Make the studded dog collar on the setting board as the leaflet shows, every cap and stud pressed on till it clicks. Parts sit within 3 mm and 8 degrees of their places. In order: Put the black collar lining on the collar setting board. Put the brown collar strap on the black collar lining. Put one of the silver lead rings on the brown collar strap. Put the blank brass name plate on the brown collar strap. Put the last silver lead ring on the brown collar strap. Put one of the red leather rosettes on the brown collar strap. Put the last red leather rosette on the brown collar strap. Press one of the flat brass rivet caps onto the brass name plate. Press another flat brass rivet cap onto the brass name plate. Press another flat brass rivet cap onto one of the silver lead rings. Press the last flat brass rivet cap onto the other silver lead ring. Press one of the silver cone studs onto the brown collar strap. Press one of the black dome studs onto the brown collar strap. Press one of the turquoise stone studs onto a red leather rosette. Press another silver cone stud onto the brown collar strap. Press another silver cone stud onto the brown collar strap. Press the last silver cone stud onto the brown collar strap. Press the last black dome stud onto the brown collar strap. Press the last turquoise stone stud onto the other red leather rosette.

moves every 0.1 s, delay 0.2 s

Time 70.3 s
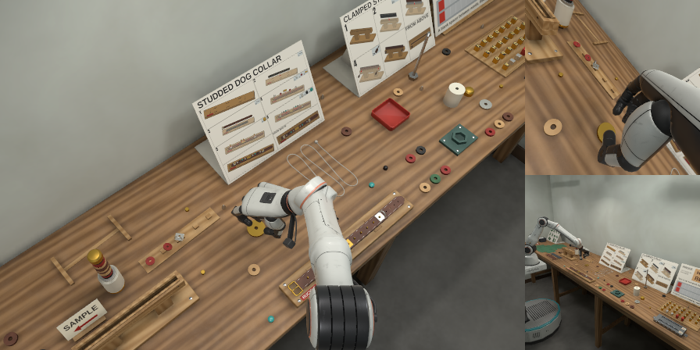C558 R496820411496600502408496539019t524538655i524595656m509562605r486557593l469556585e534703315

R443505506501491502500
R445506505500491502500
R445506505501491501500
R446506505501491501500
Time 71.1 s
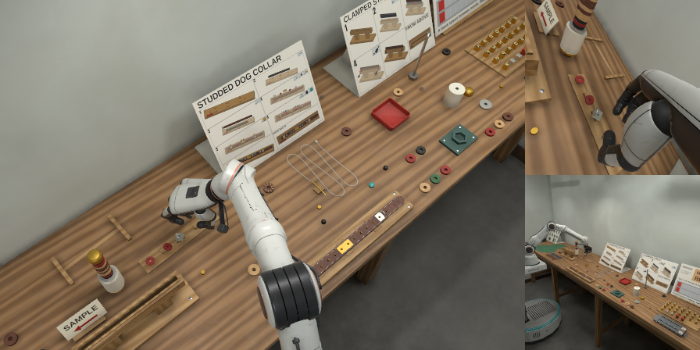C558 R449825416496600500401496512019t524538655i524595656m509562605r486557593l469556585e515719329

R499512501
hold
hold
hold
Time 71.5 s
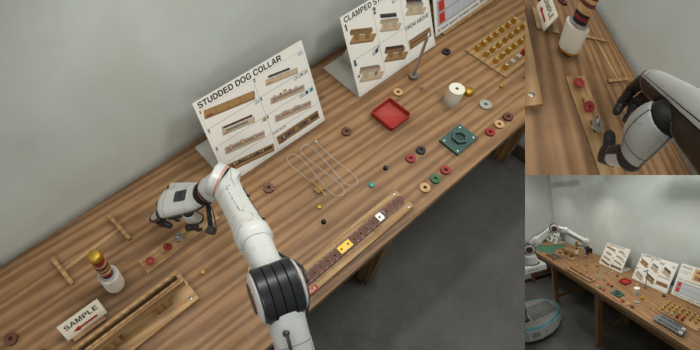C558 R445832416495600501401495510019t524538655i524595656m509562605r486557593l469556585e513722331

R500499499
hold
R499502497t500501500
R497508493t500503499i500497499m500500498r500500499l501500498
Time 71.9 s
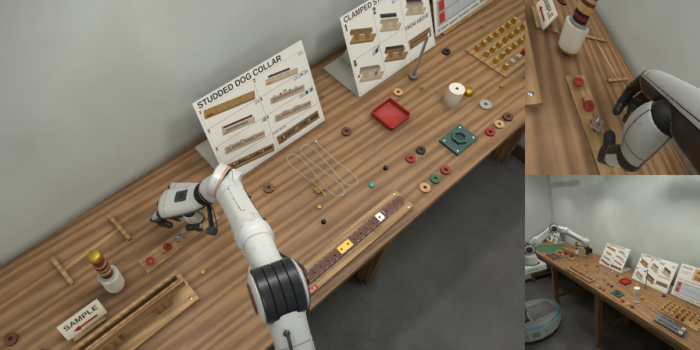C558 R444831416495600501401495510019t524538655i524595656m509562605r486557593l469556585e513722331

R496512491t500502500i500498500m499500500r500500501l501500500
R498514494t500501500i500499500r500500501
R500510498500499500500t500503499i500498499m500500498r500500498l500500498
Rt500499500i500499500m500500501r500499500l500499500
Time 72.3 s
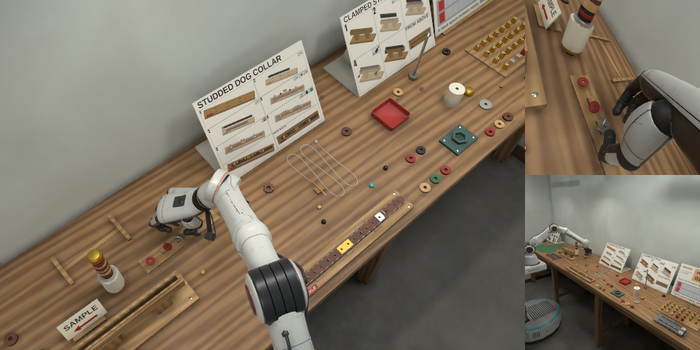C558 R443836414495600501401495510016t524540655i524594656m509562605r486557594l470556585e512722331

Rt500501499i500498499m501500500r500500499l500500499
Rt500500501i500499501m500500502r500500502l500500501
Rt500501500i500499500m500501500r500501500
Rt501504499i501497499m500500497r500501497l501501498
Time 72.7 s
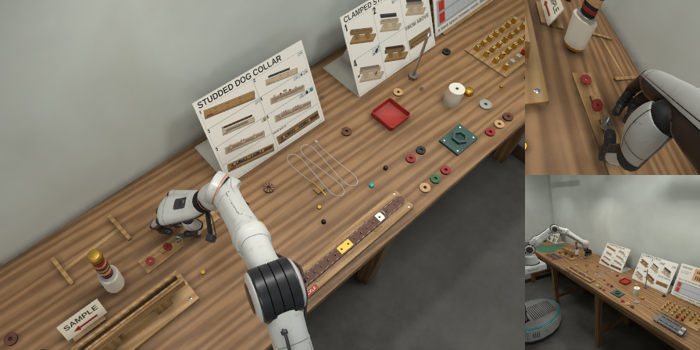C558 R443838414495600501401495510014t524541654i524592656m509562605r486557593l469555584e512723332

Rt500499500i500500501m500500501r500500501l501500500
R501499499t500499501i500501501
Rt500498501r500500502
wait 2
R501503499
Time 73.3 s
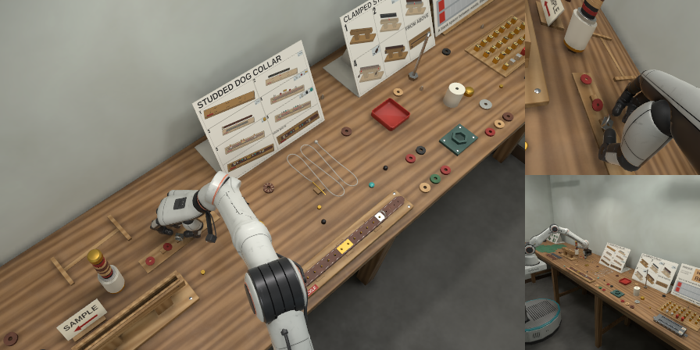C558 R443838414495600501401495510014t524541655i525592657m509562606r486557594l470555584e512723332

R501506499
hold
hold
hold
hold
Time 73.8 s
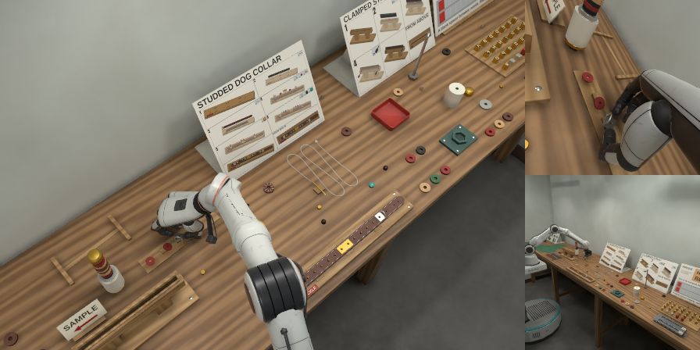C558 R443839414495600500401495510014t524541655i525592657m509562606r486557594l470555584e512724333

hold
R499498500
hold
hold
hold
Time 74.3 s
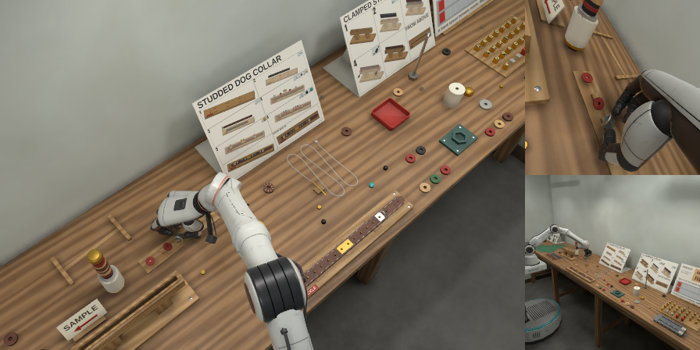C558 R443839414495600501401495510014t524541655i525592657m509562606r486557594l470555584e512724333

Rt500506500i500495500
hold
Rt500500499i500495500
Rt500497500i501494500
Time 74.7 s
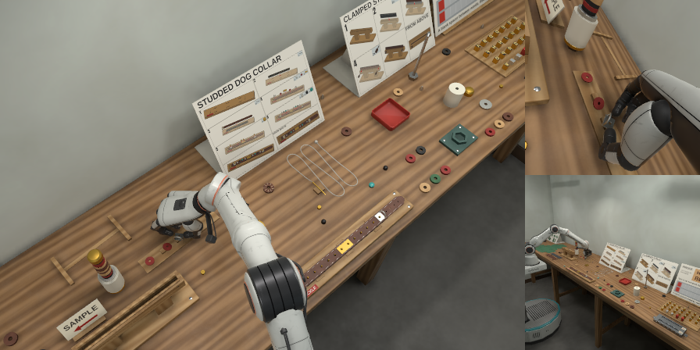C558 R443839414495600501401495510008t524545655i525589657m509562606r486557594l470555584e512724333

hold
Rt500501500i500499499
R501499499t500505499i500497498m500500498r500500498l500500499
Rt500506498i500496498m500499495r500500496l500500497
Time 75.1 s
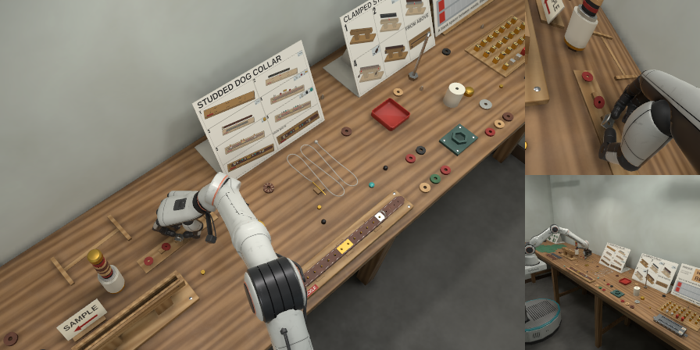C558 R443839414495600501401495510009t524543655i526584657m509562606r486557594l470555584e512724333

Ri501495498r500500496l501500496
Rt501506498m500500495r500500496l501501496
Rm500500495r500500496l501501496
Rm500500496r500500496l501501497
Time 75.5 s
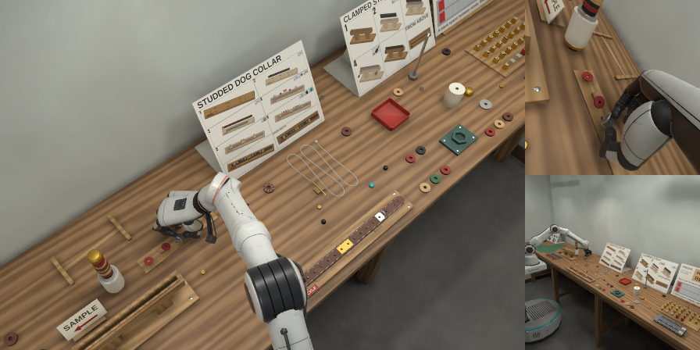C558 R443839414495600501401495510007t524545654i525584657m509561600r486557589l470556580e512724333

Rt500505498m500500496r500501496l500501497
R500494499
R500485499m500501497r499501497l500501498
R502477498
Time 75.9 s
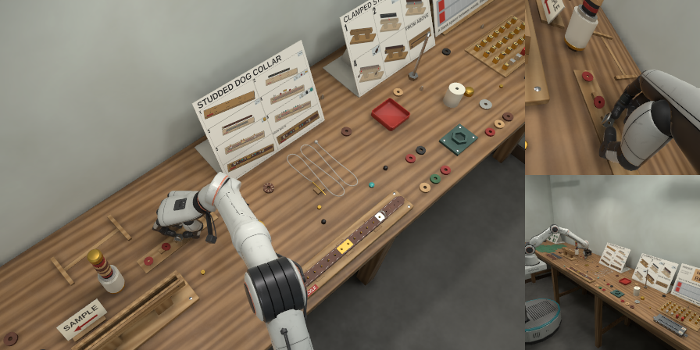C558 R443838414495600500401495510007t525545655i525584657m509561595r486558584l470557576e512723332

R505474498m500502498r499502498l500501498
R510476496500501500500
R515479494500503500500
R526483491499505500500
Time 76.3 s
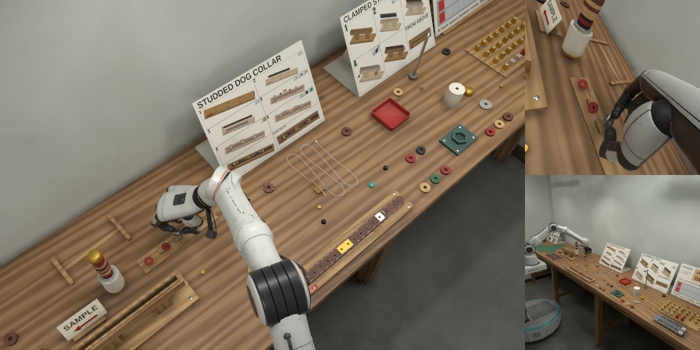C558 R445829413495600501401494510008t525545655i525585657m509563592r486559582l469559574e514718328

R538488487499508500500
R546491484499510499500
R550493482499510499500
R552494482499510499500
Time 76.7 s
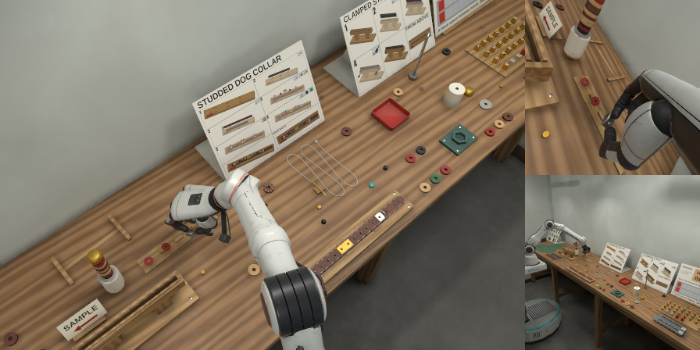C558 R460823408494600501403494522008t525545655i525585657m509564592r486560582l469559574e522708320

R553495482499510499500
R552496482499509499500
R552498482499509498500t500506498i501493497m500500499r500501499
R552499482499510498500
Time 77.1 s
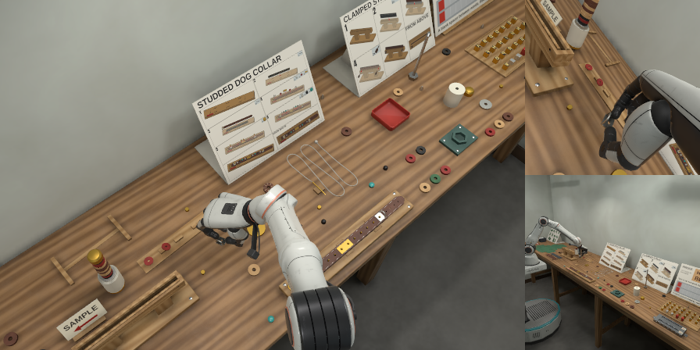C558 R483821401494600502407494537008t525545655i525584657m509564592r486560582l469559574e531699309

R553500481499510498500m500500498r500501498l500501499
R554502482499510499500
R554505482498510499500
R553506482498510498500
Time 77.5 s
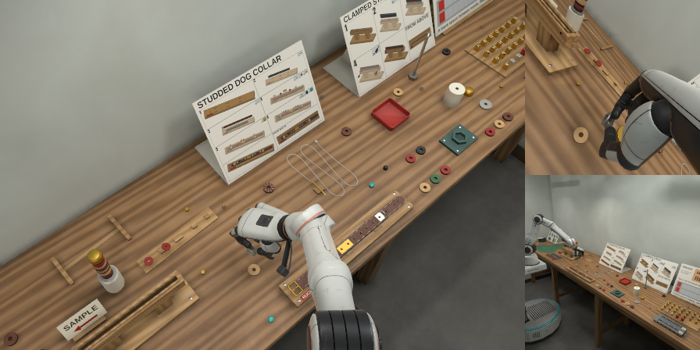C558 R506821393495600503414494550008t525545655i525584657m509564590r486560580l469560573e538694299

R553507482499510498500
R551507483499510498500
R549507483499510498500
R538509487499508498500
